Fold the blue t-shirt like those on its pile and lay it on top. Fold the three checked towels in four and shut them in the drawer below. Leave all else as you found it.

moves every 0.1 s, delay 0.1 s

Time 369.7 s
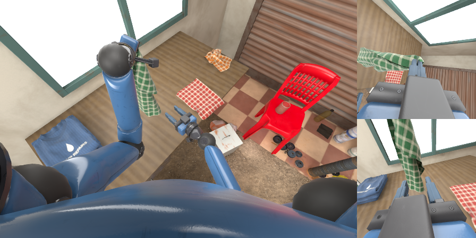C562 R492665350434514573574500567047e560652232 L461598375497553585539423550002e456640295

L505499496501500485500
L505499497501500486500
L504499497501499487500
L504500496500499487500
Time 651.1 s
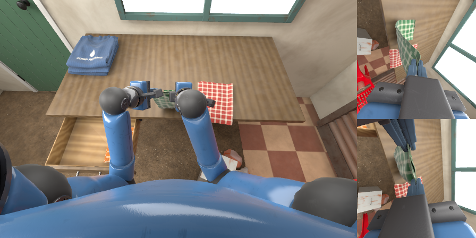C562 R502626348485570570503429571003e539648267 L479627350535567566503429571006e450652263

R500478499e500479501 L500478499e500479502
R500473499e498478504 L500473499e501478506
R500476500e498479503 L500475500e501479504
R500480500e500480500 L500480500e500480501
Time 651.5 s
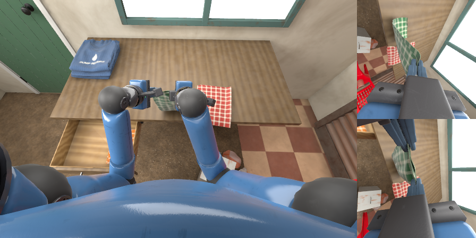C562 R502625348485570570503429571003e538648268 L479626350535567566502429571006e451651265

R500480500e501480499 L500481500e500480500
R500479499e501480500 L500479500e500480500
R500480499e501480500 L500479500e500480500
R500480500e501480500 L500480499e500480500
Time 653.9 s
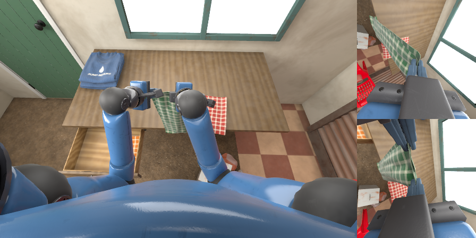C562 R502627348485570570503429571003e539648266 L479628350535567566503429571006e450652263

hold
hold
hold
hold
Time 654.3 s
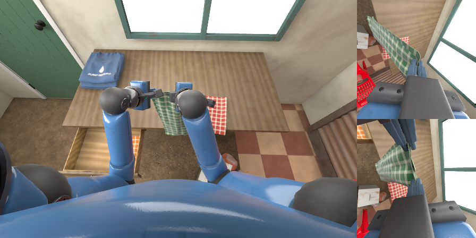C562 R502626348485570570503429571003e539648266 L479628350535567566503429571006e450652263

hold
hold
R500500500
R500503500e500503500 L500503499e500503500
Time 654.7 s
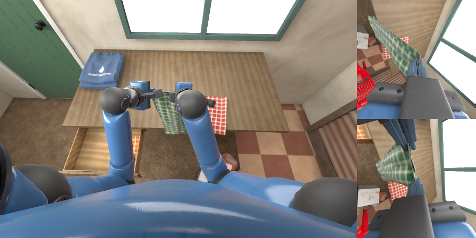C562 R502627348485570570503429571003e539648266 L479628350535567566503429571006e450652263

R500509500e500509500 L500509499e500509500
R500515500e500516500 L500515500e500516501
R500521500e501520499 L500521500e500520499
R500526500e503522497 L500526500e499522495
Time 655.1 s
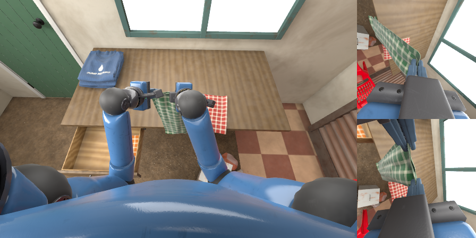C562 R502627348485570570503429571003e540649266 L479628350535567566503429571006e450652262

R500524500e502522497 L500525500e499521496
R500521499e501520499 L500521500e500520499
R500519499e500520500 L500519500e500520501
R500519500e500520500 L500519500e500520501
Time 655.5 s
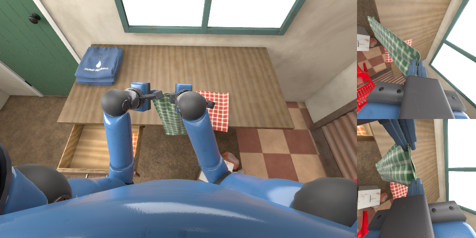C562 R502628348485570570503429571003e540649265 L479630350535567566502429571006e450652261

R500518500e499520501 L500518500e500520502
R500518500e499520501 L500518499e500520502
R500520500e500520500 L500520499e500520500
R500520500e500520500 L501520500e500520500
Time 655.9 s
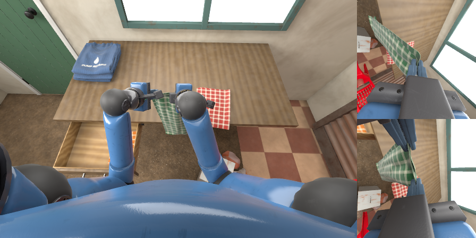C562 R502628348485570570503429571003e540649265 L479629350535567566503429571006e450652261

R500519500e500520500 L500519500e500520501
R500519500e500520501 L500519500e500520501
R500519500e500520500 L500519500e500520501
R500517499e499519502 L500517500e501519503
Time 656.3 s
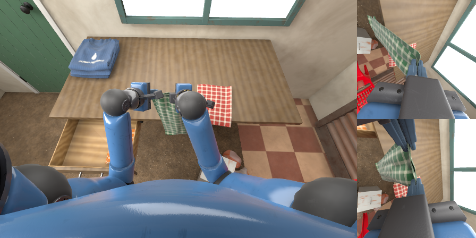C562 R502628348485570570503429571003e540649265 L479629350535567566503429571006e450652261

R500511499e497517505 L500512500e501517507
R500505500e497509504 Le501509506
hold
hold
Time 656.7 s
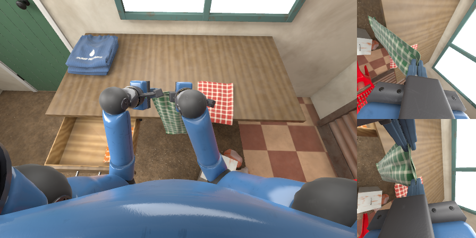C562 R502626348485570570503429571003e539648267 L479627350535567566503429571006e450652263

hold
hold
hold
R500500500
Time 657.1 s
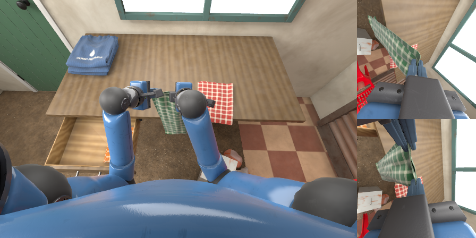C562 R502626348485570570503429571003e539648267 L479628350535567566503429571006e450652263

hold
L500500499
hold
R499500501 L499499501
R496500506500499501500 L497499505500499501500
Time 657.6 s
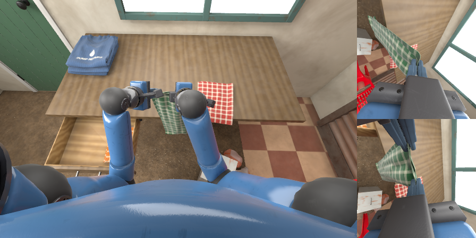C562 R502626348485570570503429571003e539648267 L479628350535567566503429571006e450652263

R494500510500498501500 L494499509
R493500512500498501500 L493499511500499502500
R493500514500498502500 L493498513500498502500
R493499515500498502500 L493498513500498502500
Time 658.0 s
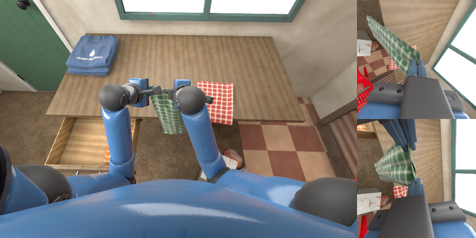C562 R499627352482569570502429571003e538647270 L476627354532568566503429571006e451651268

R494500515500498502500 L494499514500498502500
R496500516500498502500 L496499515500498502500
R497500517 L498500516
R499501519 L499501518
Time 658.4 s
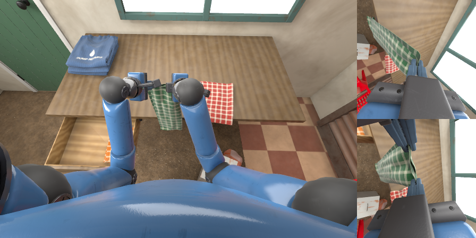C562 R497627360478569569502430571003e537646274 L474627361529569567503430571006e451649273

R500502520 L500502519
R501503521 L500503521
R501503522 L500504522
R501505522 L501505522
